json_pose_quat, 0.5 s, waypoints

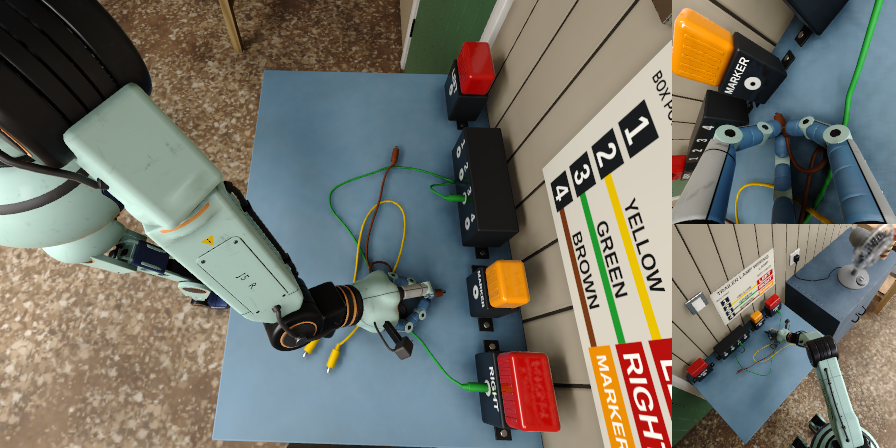R 638 -231 15, 84 22 -50, -48 -14 -86, 7, tips 0 -12 144, 11 4 143, -10 4 143. Base. Camera 492 -363 628, -1 39 -92, 100 4 0
{"arm": {"position": [0.638, -0.231, 0.015], "rotation": [0.393, -0.691, 0.523, -0.307], "gripper": 0.007, "thumb": [0.000, -0.012, 0.144], "index": [0.011, 0.004, 0.143], "middle": [-0.010, 0.004, 0.143]}, "base": [0.000, 0.000, 0.000]}

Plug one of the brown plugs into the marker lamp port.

{"arm": {"position": [0.638, -0.230, 0.011], "gripper": 0.000, "thumb": [0.000, -0.007, 0.143], "index": [0.004, 0.002, 0.141], "middle": [-0.004, 0.002, 0.141]}}
